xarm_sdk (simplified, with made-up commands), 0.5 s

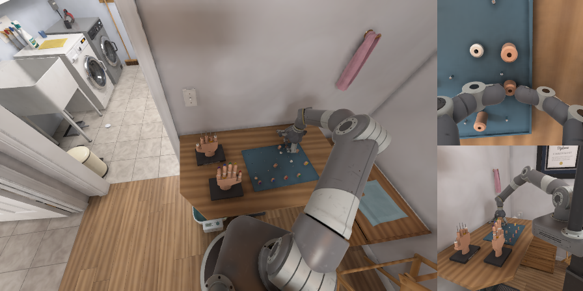R 742 -30 22, 2 1 -100, 91 40 3, 11, tips 0 -18 159, 30 125 157, 0 16 161, -30 125 157. Base. Head 20 54. Camera 9 182 879, 55 20 -81, 34 -94 0
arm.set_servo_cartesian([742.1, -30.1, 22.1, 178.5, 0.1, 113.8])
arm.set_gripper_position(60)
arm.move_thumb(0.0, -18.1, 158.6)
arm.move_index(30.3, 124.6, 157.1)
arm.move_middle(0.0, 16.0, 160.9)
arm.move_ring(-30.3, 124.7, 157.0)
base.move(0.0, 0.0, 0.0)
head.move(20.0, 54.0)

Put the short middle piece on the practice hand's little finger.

arm.set_servo_cartesian([740.1, -26.5, 45.9, 178.5, 0.0, 113.8])
arm.set_gripper_position(0)
arm.move_thumb(0.0, -15.4, 156.0)
arm.move_index(30.3, 111.6, 167.4)
arm.move_middle(0.0, 10.3, 157.6)
arm.move_ring(-30.3, 112.2, 167.6)
